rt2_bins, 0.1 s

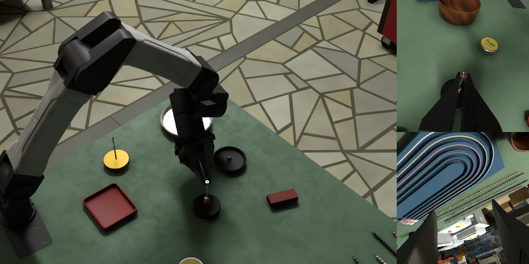R 316 -307 130, 59 3 -81, 22 95 20, 75. L 389 122 83, -27 -84 -48, -95 30 0, 9. Camera 27 -423 898, 37 58 -72, 85 -53 0

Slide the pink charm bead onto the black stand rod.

0 128 128 128 128 128 128 0 128 128 128 128 128 128 255
